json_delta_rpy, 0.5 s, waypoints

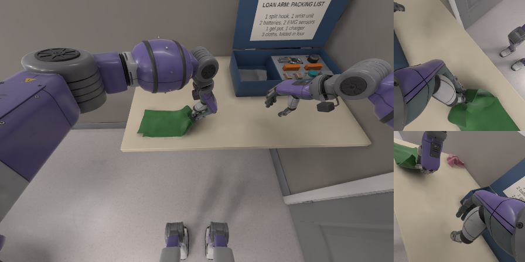R 485 -277 873, 0 0 -100, 82 57 0, 36, tips 15 22 124, 21 72 125, 4 72 125, -12 73 121. L 496 2 808, -1 54 -84, 0 84 54, 0, tips 14 -35 125, 23 -46 124, 4 -47 126, -12 -48 122. Base. Head 0 60. Camera 156 0 1286, 50 0 -87, 0 -100 0

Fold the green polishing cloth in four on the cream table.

{"right": {"position": {"x": -0.1, "y": 0.1, "z": 0.2}, "grip": 0.38, "thumb": {"thumb_x": 0.1, "thumb_y": -0.3, "thumb_z": 0.0}, "index": {"index_x": 0.0, "index_y": 0.2, "index_z": 0.0}, "middle": {"middle_x": 0.0, "middle_y": -0.1, "middle_z": 0.0}, "ring": {"ring_x": 0.0, "ring_y": -0.1, "ring_z": 0.0}}, "left": {"position": {"x": -0.6, "y": -5.2, "z": -8.4}, "rotation": {"roll": 5.3, "pitch": 0.0, "yaw": 0.0}, "grip": 0.01, "thumb": {"thumb_x": 2.8, "thumb_y": -20.3, "thumb_z": -6.9}, "index": {"index_x": -3.1, "index_y": 9.5, "index_z": -3.5}, "middle": {"middle_x": 0.2, "middle_y": 4.7, "middle_z": -2.7}, "ring": {"ring_x": 0.0, "ring_y": -0.6, "ring_z": -0.1}}}
